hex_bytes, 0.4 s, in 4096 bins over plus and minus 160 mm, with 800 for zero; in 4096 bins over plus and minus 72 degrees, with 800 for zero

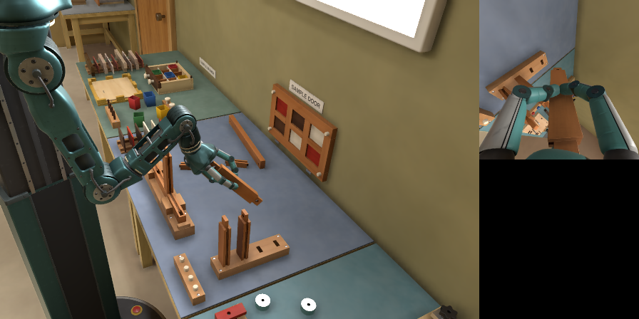R 9 704 906, 78 62 -8, 57 -76 -31, 13, tips 0 -7 147, 8 4 147, -25 14 153. Base. Camera 939, 2 57 82, 100 -4 0

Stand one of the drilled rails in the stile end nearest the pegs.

7CA5FC63B8F769CAE4FFF800800800800800800800800800800800800
